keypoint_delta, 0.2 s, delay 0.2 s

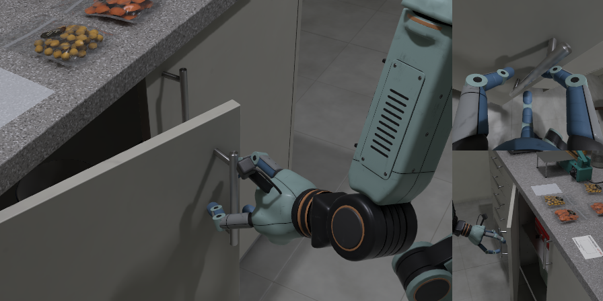R 8 677 736, -59 45 67, 76 1 65, 51, tips 0 -34 147, 29 16 147, -29 16 147. Camera 1424, 0 63 78, 100 1 0

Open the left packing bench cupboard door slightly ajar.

R526486470482499484518499516t500488500i510507500m490507500
